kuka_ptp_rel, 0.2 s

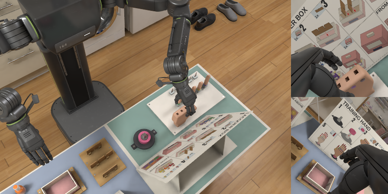R joints 127 81 -117 121 -105 67 -138, 479 -339 1045, 0 0 -100, 100 0 0, 81, tips 13 -10 103, 18 89 104, 3 90 105, -11 90 102, -24 88 86. L joints 97 43 -105 93 62 -57 62, 622 187 949, 0 0 -100, -100 0 0, 58, tips 13 -4 104, 20 -74 105, 5 -74 105, -9 -34 56, -18 -33 50. Torso joints 699. Base. Camera 921 -295 1880, -39 36 -85, 62 78 4

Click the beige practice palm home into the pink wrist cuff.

R: PTP_REL {A1 0.00, A2 0.03, A3 -0.01, A4 0.12, A5 -0.07, A6 0.02, A7 0.09}
L: PTP_REL {A1 -1.88, A2 -0.04, A3 -0.50, A4 -0.40, A5 -1.98, A6 1.51, A7 1.08}
L: GRIP(58.1)
